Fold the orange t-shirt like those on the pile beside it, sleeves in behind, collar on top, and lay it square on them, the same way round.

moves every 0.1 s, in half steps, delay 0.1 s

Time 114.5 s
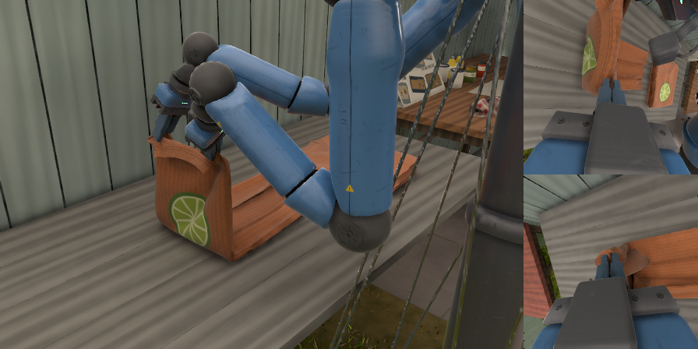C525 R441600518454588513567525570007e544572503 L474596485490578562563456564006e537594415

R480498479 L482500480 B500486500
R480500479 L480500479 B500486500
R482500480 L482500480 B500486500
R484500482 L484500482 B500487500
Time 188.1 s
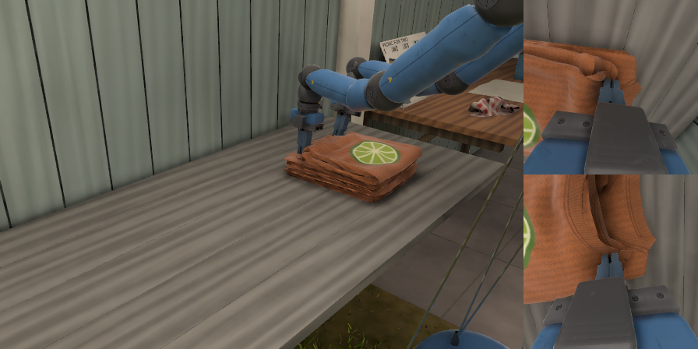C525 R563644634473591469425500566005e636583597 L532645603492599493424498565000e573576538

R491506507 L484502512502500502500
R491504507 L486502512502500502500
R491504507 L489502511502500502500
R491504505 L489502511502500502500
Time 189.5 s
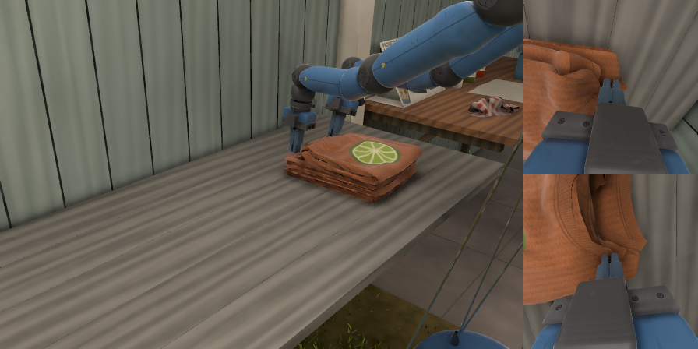C525 R560644636473591469425500566004e633579600 L526646608489599495424495565004e570568543

R501458506505500507500 L500456500509500509514
R501448506505500507500 L507448493509500511500
R501448506505500507500 L514448488509500511524
R501452508507500507500 L520458482509500511500
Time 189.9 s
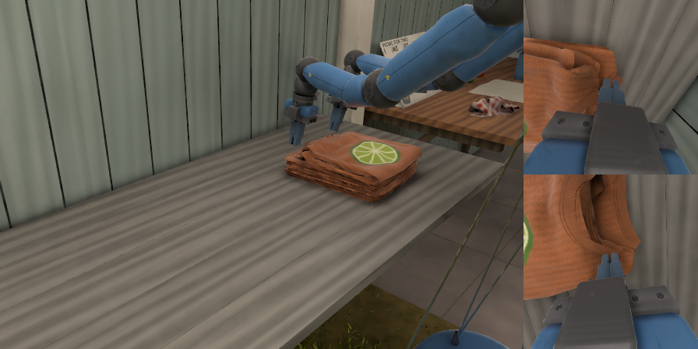C525 R560637638470591472425496566004e635582598 L526638608484599500425488565008e574577537

R503460508505500507500 L525470479507500509510
R501472504 L523484481503500504500
R500482502 L518492484
R500492502
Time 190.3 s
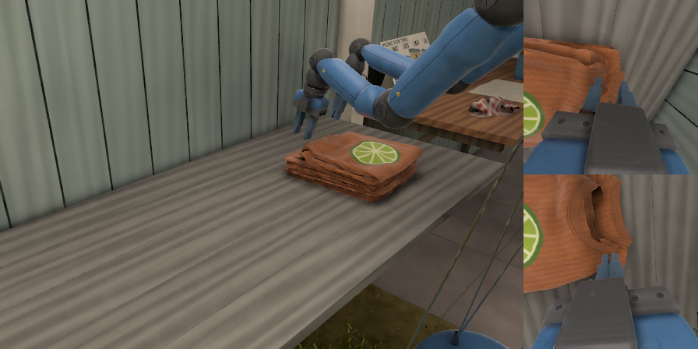C525 R560628639466591475425490566004e637584598 L531631604478597506426479564033e579586530

L502500496
hold
hold
R500498498
R502498496 L504500499 B502499500
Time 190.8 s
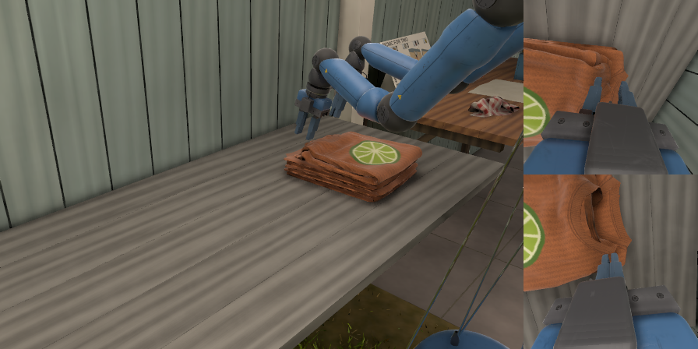C525 R560627639466591475425490566004e637583598 L532631602478597505426480564033e580587529

R507500493 L507500493 B504499500
R511500489 L511500489 B507500500
R514500488 L514500488 B510500500
R516502484 L516502484 B513500500
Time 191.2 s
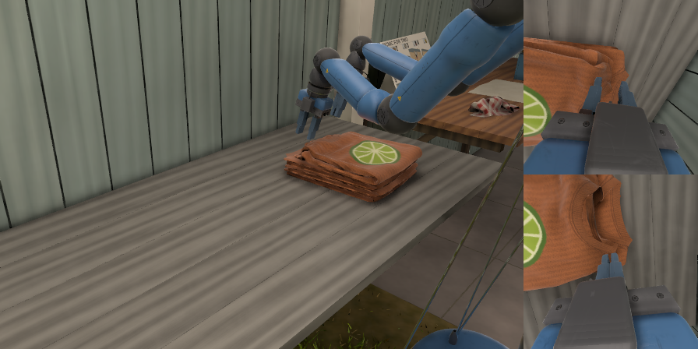C525 R561627639466591475425490566004e637586598 L533630602478597505426479564033e580589529

R518502482 L516502482 B514500500
R519502480500500500500 L519502480 B514500500
R519498480 L520500482 B513500500
R518498482 L520498482 B512500500
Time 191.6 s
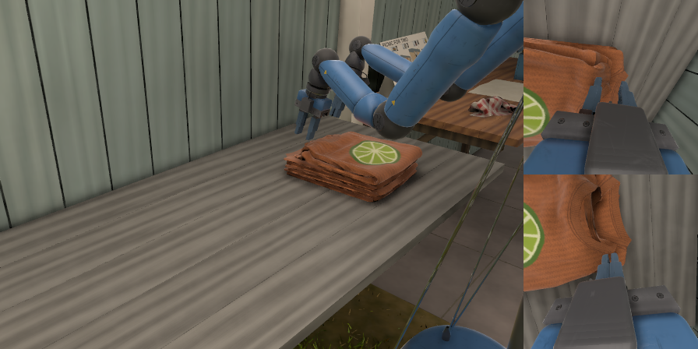C525 R560627640466591475425490566004e636589599 L532631603478597505426480564033e579592529

R516498484 L516498484 B510500500
R514500488 L512500487 B508500500
R509500491 L509500491 B506500500
hold
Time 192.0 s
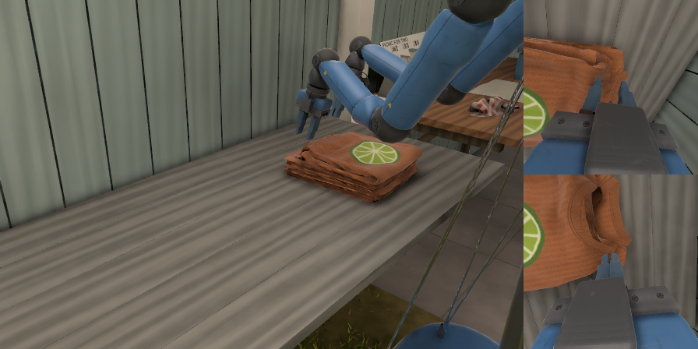C525 R560627640466591475425490566004e636593599 L533631603478597506426480564033e577595529

hold
hold
hold
hold
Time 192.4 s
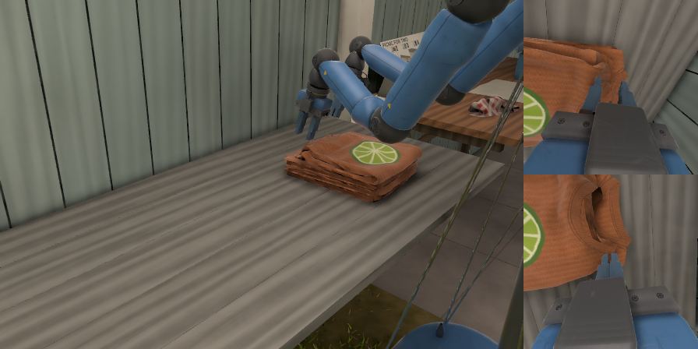C525 R561627639466591475425490566004e636593599 L533631603478597505426480564033e577595529

R500500500
hold
hold
hold
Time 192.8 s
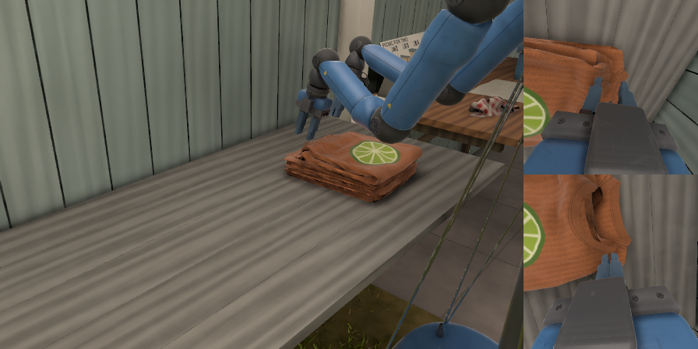C525 R560627640466591475425490566004e636593599 L533631603478597505426480564033e577595529

L503506506500500498500
L504514513499500494500
L504520519497500492500
L503522521497500492500
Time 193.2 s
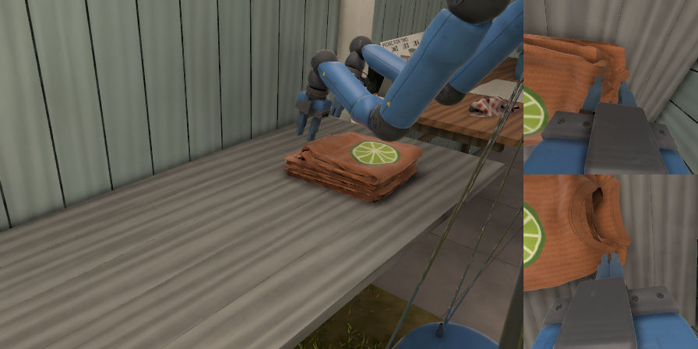C525 R561627639466591475425490566004e636593599 L533634605482598504425483564033e576593532

L505524521499502492500
L507522521499502492500
L506520519499500494500
L504514515499500494500
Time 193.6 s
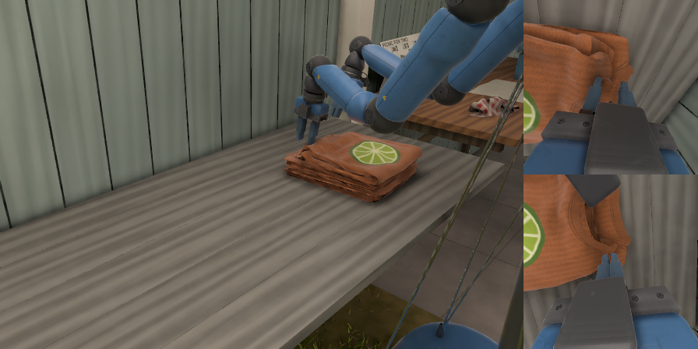C525 R560627639466591475425490566004e636593599 L534638609487599503425488565033e575591535

L503508508
hold
hold
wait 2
L500506500
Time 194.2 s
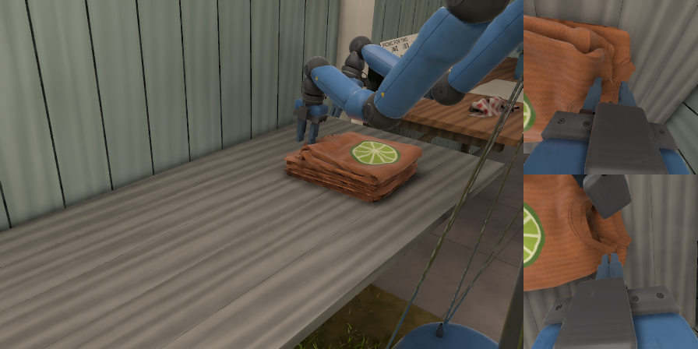C525 R560627639466591475425490566004e636593599 L535640611489599503425490565033e574589537

L500512500
L502516502
L502518502
L500516502
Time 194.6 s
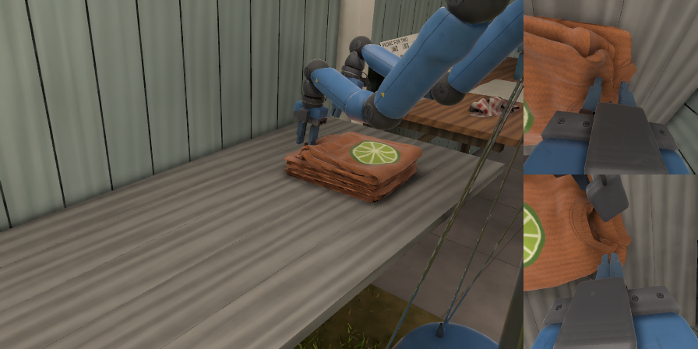C525 R560627639466591475425490566004e636593599 L535643611489599503425490565033e574589537

L500514500
hold
hold
L500506500
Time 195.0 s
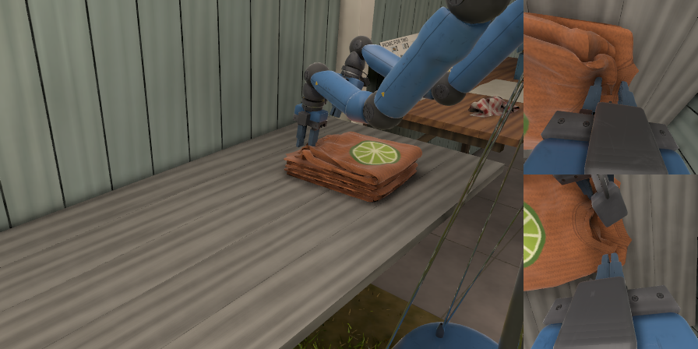C525 R561627639466591475425490566004e636593599 L535644611489599503425490565032e574589537

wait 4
L500504500500500500495
L500504500500500500489
L498504500
L498504500500500500484
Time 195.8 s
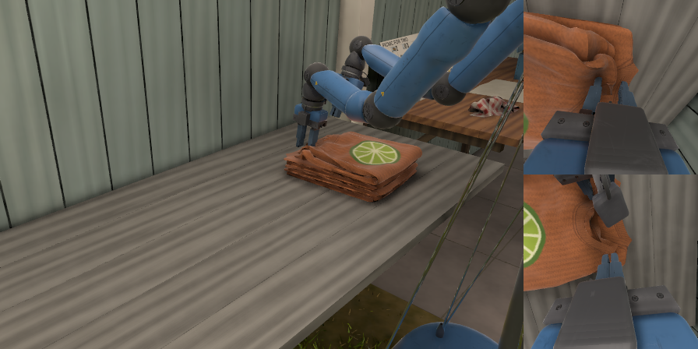C525 R561627639466591475425490566004e636593599 L535644612489599502425490565032e574588537

L498504502
L498500502502500500492
L498500502502500500492
L498502502500500500497
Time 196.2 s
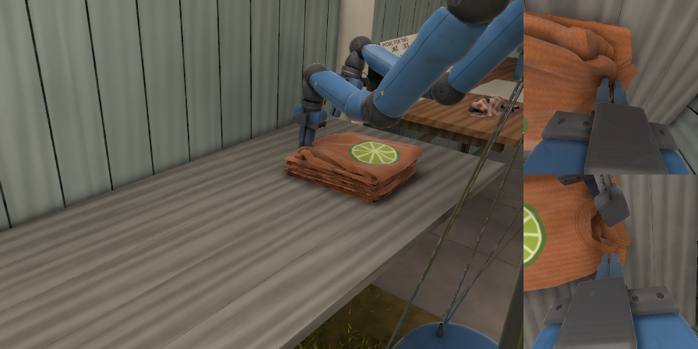C525 R561627639466591475425490566004e636593599 L534645612489599503425490565008e573588538

hold
L498500502
hold
L498500502
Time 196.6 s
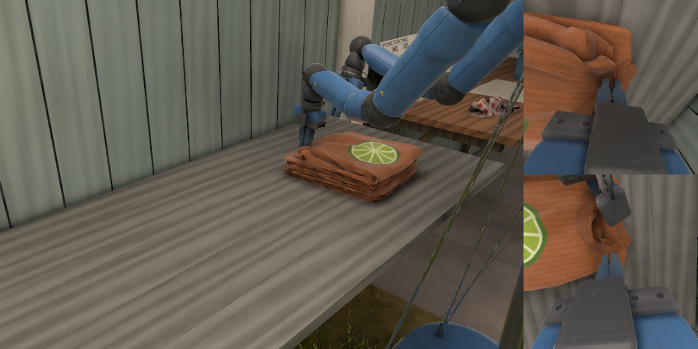C525 R561627639466591475425490566004e636593599 L534645612490599503425490565003e573588538

hold
hold
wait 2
L496496501
L490490501498500498500
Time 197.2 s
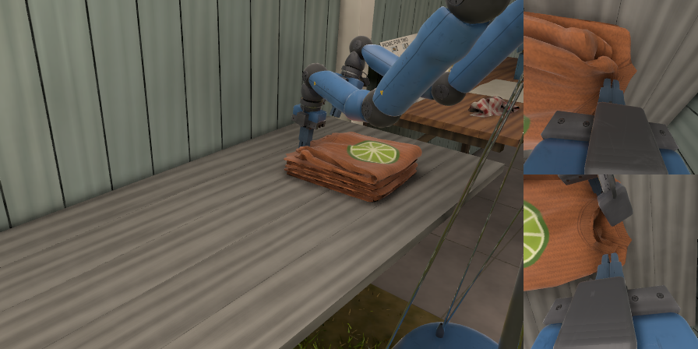C525 R561627639466591475425490566004e636593599 L534645612490599503425490565003e573588538

L484488500495500495500
L480490499495500493500
L478496499495500493500
L476500499495500493500
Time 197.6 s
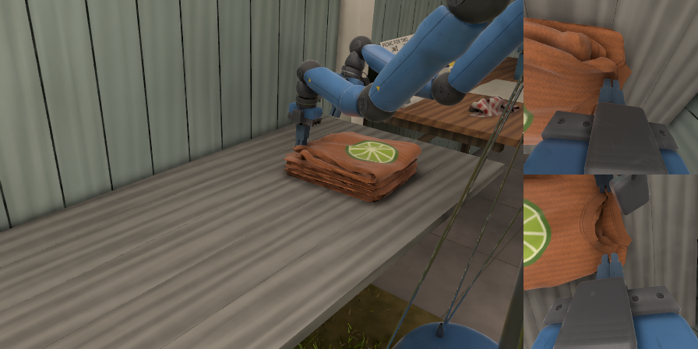C525 R561627639466591475425490566004e636593599 L531643612493600500425495566003e570585541

L480504499495500495500
L484506498496500498500
L488506499
L492506499
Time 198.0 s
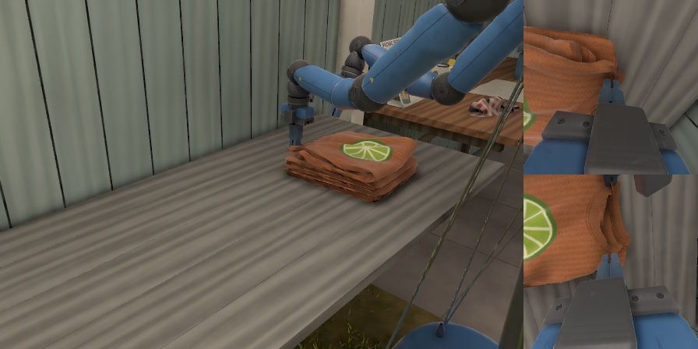C525 R560627639466591475425490566004e636593599 L526644612497600496425500566003e565579544

L496504500500500500500
hold
hold
hold
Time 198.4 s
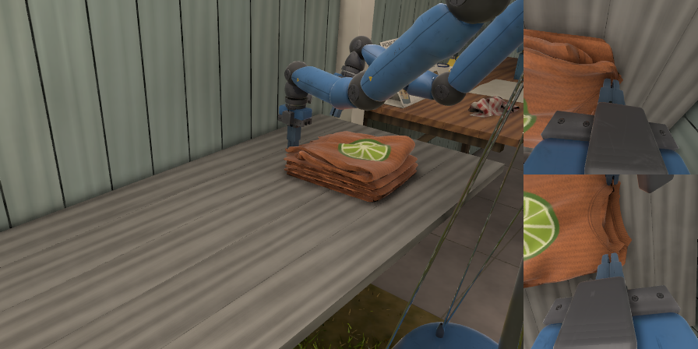C525 R561627639466591475425490566004e636593599 L525645612497600496425500566003e565579545

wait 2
R500500500
R502508498498500498500 L500502500
R504520497 L502502500
R504528497496500498500 L506502501
R504530497497500496500 L508504501
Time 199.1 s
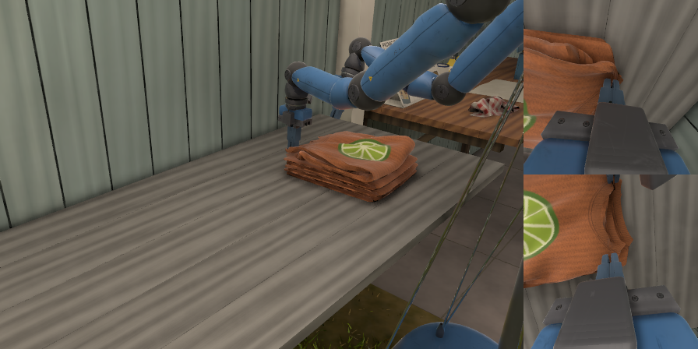C525 R561629639467591475425491566004e636593599 L526645612497600496425500566003e565579545

R504532497497500496500 L506506501
R506536497497500496500 L506506501
R506536497497500496500 L508506501
R506532497497500496500 L510508501
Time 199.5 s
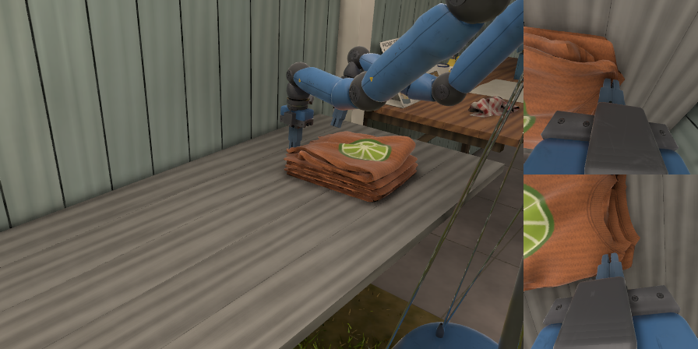C525 R562637638470591472425496566004e636593599 L527645612497600496425500566003e566579545

R504528497497500496500 L508508501
R504522499497500496500 L508508501
R502512500
hold
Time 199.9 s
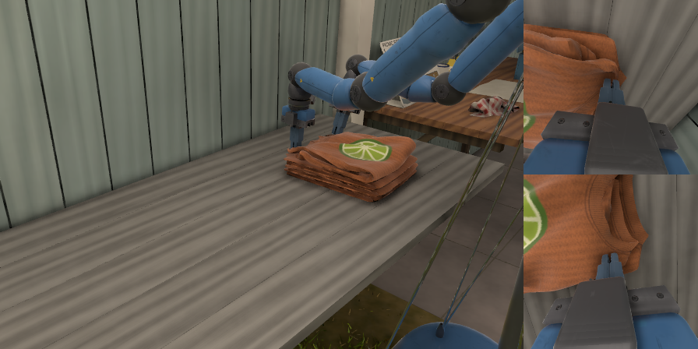C525 R563643637473591469425500566004e636592599 L528646613496600496425500566003e566580545

hold
hold
R500504500
R498508500
R496508500 L504506499
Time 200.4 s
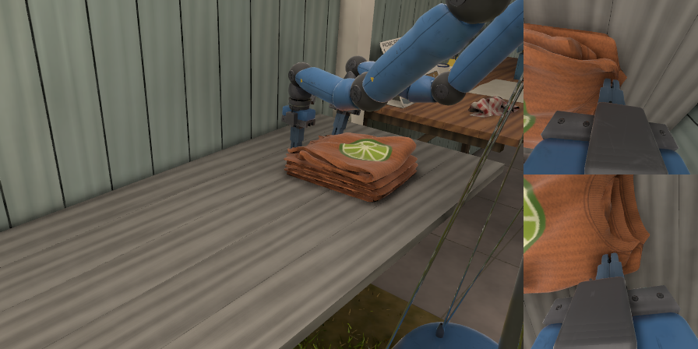C525 R563644637473591469425500566004e635592599 L528646613496600496425500566003e566580545

R498508500 L504504499
R498508500 L502504500
hold
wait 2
R500508504
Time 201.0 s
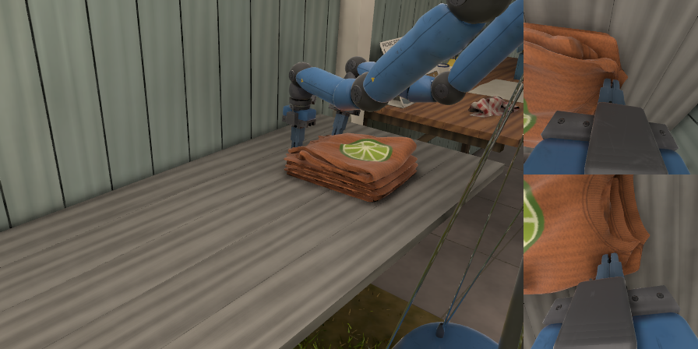C525 R563644637473591469425500566004e635592600 L528646613496600496425500566003e567580545

R499508506
R499508508
R501506508
R501506510
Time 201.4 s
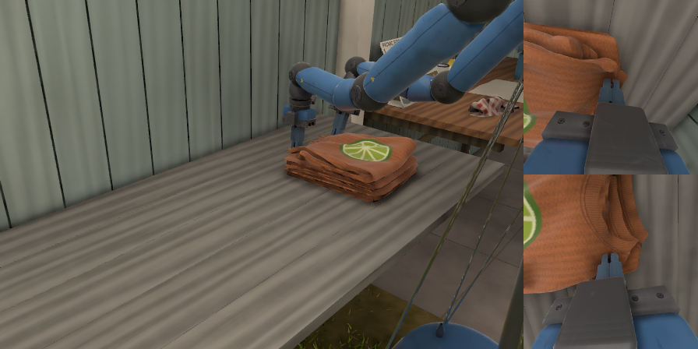C525 R563644639473591469425500566004e635592600 L528646613497600496425500566003e567580545

R500504512
R502504512
R502502512
R500500512
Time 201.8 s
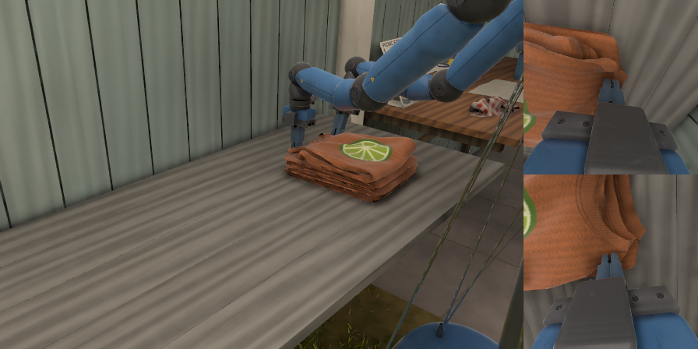C525 R563645641473591469425500566004e635591602 L528646613497600496425500566003e567580545

R500500512
R501500510
R501500508
R501502508
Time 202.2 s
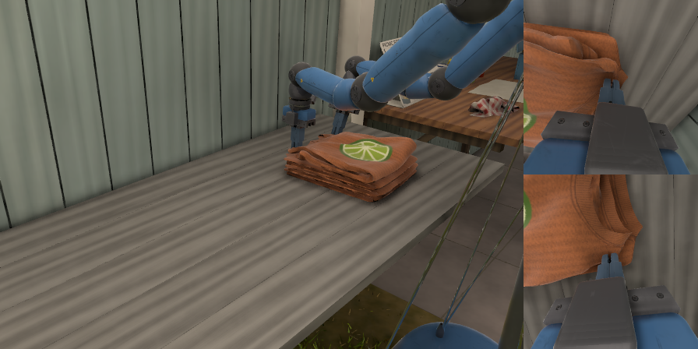C525 R564645643473591469425500566004e634590603 L528646613497600496425500566003e567580545

R501502508
hold
L500504500
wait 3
R504486500502500500500 L498502502500500500505
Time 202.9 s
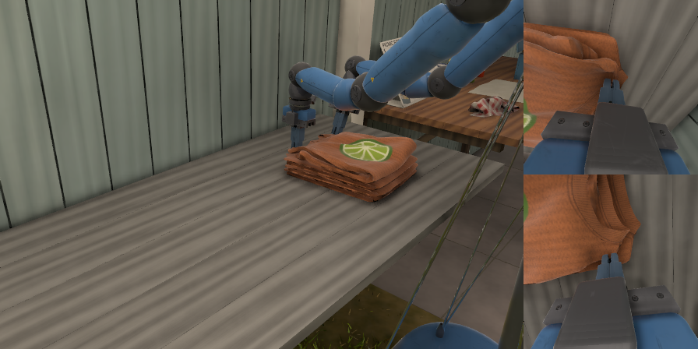C525 R564645644473591469425500566004e634589604 L528646613497600496425500566003e567580545

R506472501504500500500 L498500502500500500512
R508466499506502501500 L496500503
R508466497508502501500 L491498507500498500517
R510468497508500503500 L491498505502498500500
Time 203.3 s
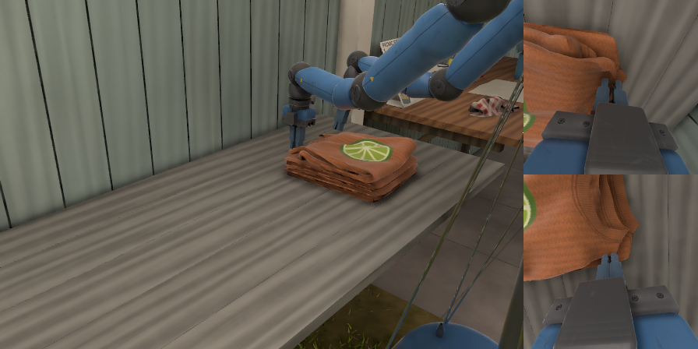C525 R565639644472592473426497567004e636592601 L528645614497600496425500566020e566578546

R512468500510500503515 L496498503504500502500
R512468500510500501500 L495498505503500506500
R512468500510500501529 L495498505505500507500
R514472498510502501500 L493500505507500507500
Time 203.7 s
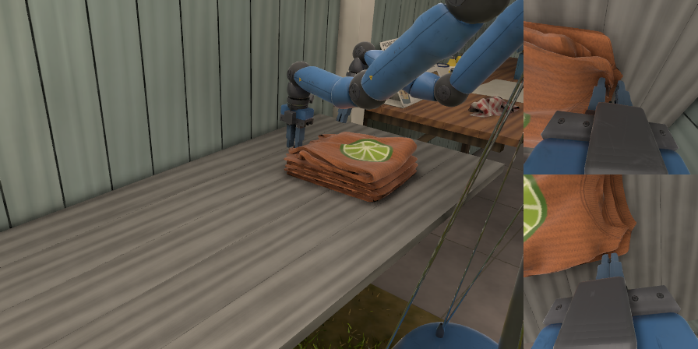C525 R567633644471593479426492566004e638594599 L526645615495600497424498565021e566579546

R514474498510502501540 L489500507507500507503
R512474498510500501529 L487498510505500507500
R512474500512500501529 L486498512505500507500
R514476500512502501500 L486498512507500507500
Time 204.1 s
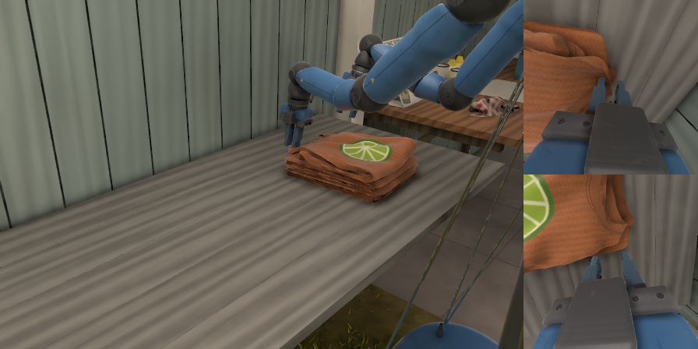C525 R570627644469594487426485566046e641596596 L524645616490599502424491565021e567580544

R514478498510502503515 L489500511507500507500
R512478498510500503500 L489498509505500507500
R514480500510500501510 L493492507503500504504
R512482500510500501500 L495482505503500504500
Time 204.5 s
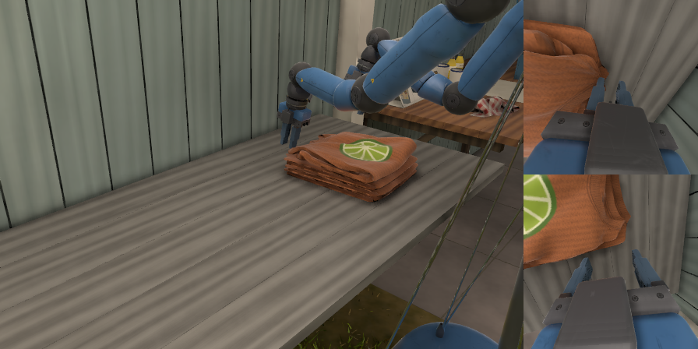C525 R574621644467594496427478565081e644598593 L521644619484599507425484564028e567580544

R510482499510502501510 L498470502503500504509
R510482499510502501500 L500462498
R510482497508500501500 L504458497502500502505
R508484499506500501500 L509458493
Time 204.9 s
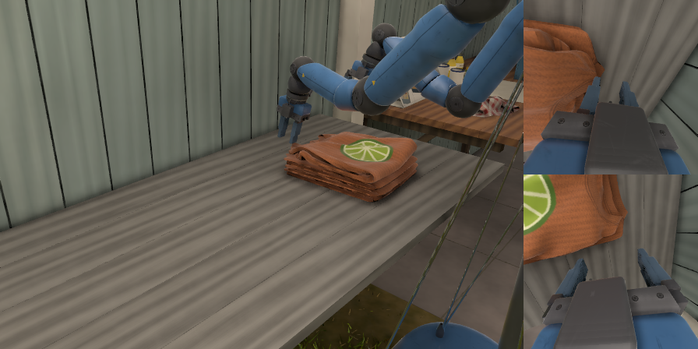C525 R576617644466594504428472564094e645600591 L521637619482598509426481564042e568582543

R506486499506500501500 L511466491
R504492499 L507482493
hold
L500500500
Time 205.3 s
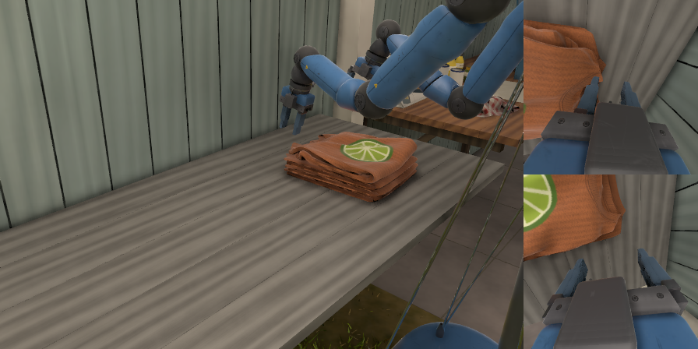C525 R577615643466594507428469563094e646600590 L523632618481598509426480564042e569584541

hold
L500496500500500500508
L503488492502500502500
L504478484503500504519
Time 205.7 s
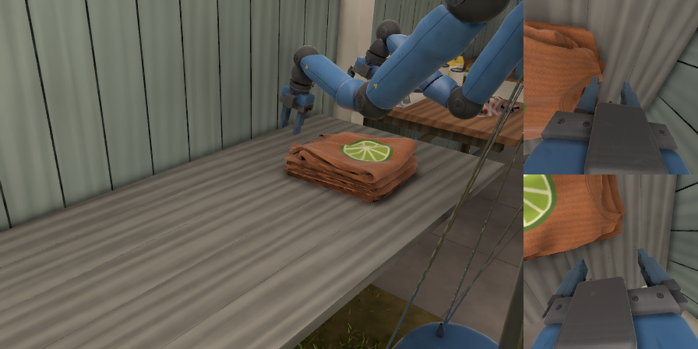C525 R577615644466594507428470563094e646600590 L523631618481598509426480564042e569584541

L505470476503500504500
L505464472503500504526
L506460469503500504500
L506458469503500504512
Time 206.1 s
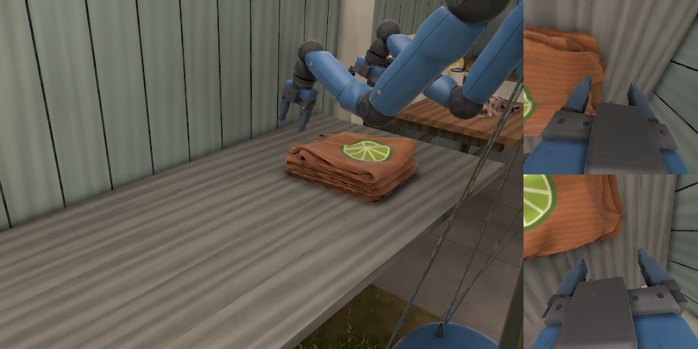C525 R577615644466594507428470563094e646600590 L524625613478597512427476563074e571588537

L506460470503500504500
L505464474503500504508
L505468476
L504474480502500502500
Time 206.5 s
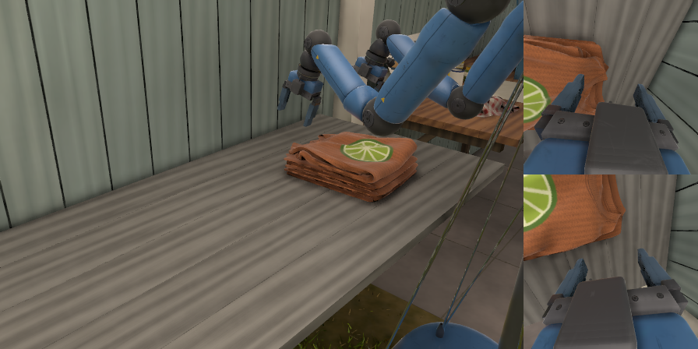C525 R577615643466594507428470563094e646600590 L525615606475595515428471562094e573592532

L501486490
L500496496
hold
hold
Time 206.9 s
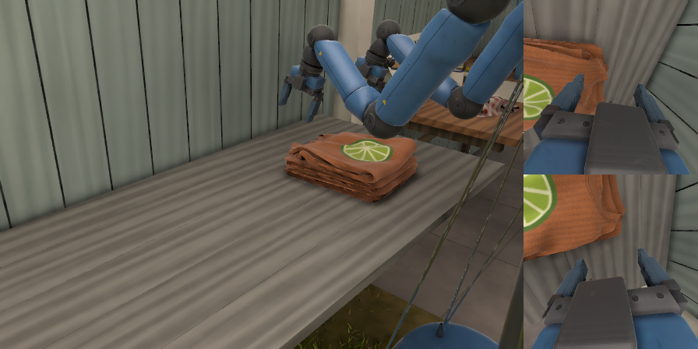C525 R577615644466594507428470563094e646600590 L525613604474595516428470562094e574592531

B499500500
B492500500
B478500500
R504496497 B463500500
B451500500
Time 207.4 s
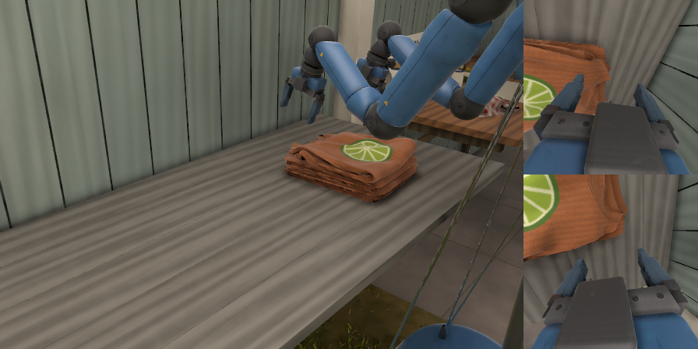C525 R579616642466594506428470563094e649600587 L527614602474595515428471562094e576592528

B445500501
B443500501
B447500500
B456500500
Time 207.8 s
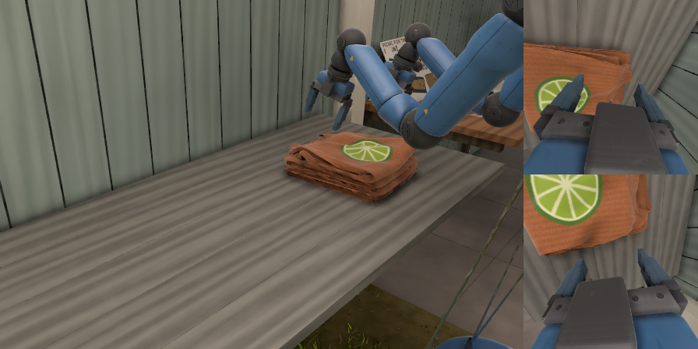C525 R600614622466594507428469563094e670600567 L548612582474595516428469562094e597592508

B469500500
B483500500
hold
hold
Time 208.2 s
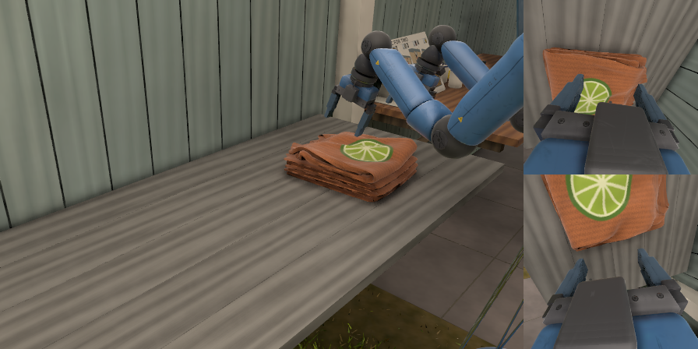C525 R609614613465594507429469563094e676600560 L557612574473595516428469562094e604592501

hold
hold
hold
hold
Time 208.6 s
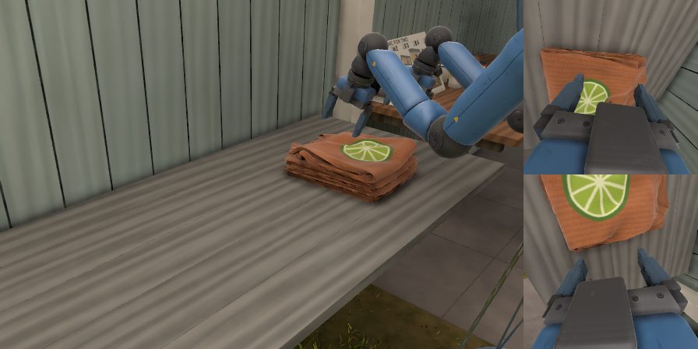C525 R607615615466594506428470563094e676600561 L555613575474595516428470562094e604592502

R501500494498508500500 B500500500
R497504494496516500500
R495508493496520498500
R495508491496522498500
